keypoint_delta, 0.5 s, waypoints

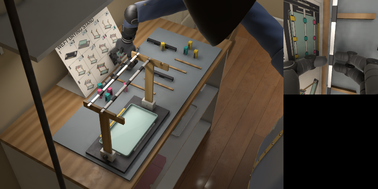R -102 1291 1500, -18 98 10, 84 20 -50, 15, tips 0 -20 158, 15 18 160, -15 18 160. Base. Camera 1318, 0 71 70, 100 0 0

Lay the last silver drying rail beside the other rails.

R501508500503501497494500502t500504500i500496500m500496500 B500501500
